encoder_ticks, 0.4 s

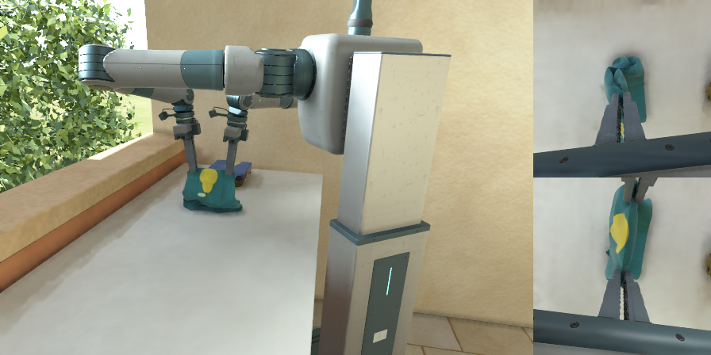R joints 76 -15 -94 99 -110 87 56, 379 256 950, 7 12 -99, 84 -54 -1, 6. L joints 93 70 -110 122 89 -73 -71, 448 368 951, -8 -11 -99, 85 -53 -1, 5. Torso joints 788. Base. Camera -782 640 1339, 86 -39 -32, -41 -91 3
2913,1882,984,3174,796,3041,2687,6,3109,2845,794,3437,3066,1219,1235,5,788,0,0,2048

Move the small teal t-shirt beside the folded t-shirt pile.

2908,1930,994,3168,808,3017,2633,5,3099,2777,801,3382,3084,1210,1247,5,788,0,0,2048
